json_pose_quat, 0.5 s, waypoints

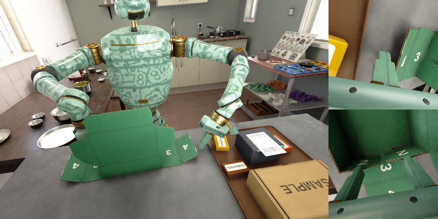R 572 -144 80, 1 11 -99, 99 10 2, 72. L 538 260 24, 17 -54 -83, 9 -82 56, 0. Base. Camera 1055 114 509, -87 1 -50, 5 100 -7
{"right": {"position": [0.572, -0.144, 0.080], "rotation": [0.035, -0.670, -0.740, -0.043], "gripper": 0.072}, "left": {"position": [0.538, 0.260, 0.024], "rotation": [0.288, 0.953, 0.067, 0.067], "gripper": 0.000}, "base": [0.000, 0.000, 0.000]}

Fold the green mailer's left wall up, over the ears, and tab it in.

{"right": {"position": [0.570, -0.144, 0.066], "rotation": [0.035, -0.670, -0.741, -0.038], "gripper": 0.073}, "left": {"position": [0.541, 0.258, 0.022], "rotation": [0.287, 0.953, 0.066, 0.066]}}
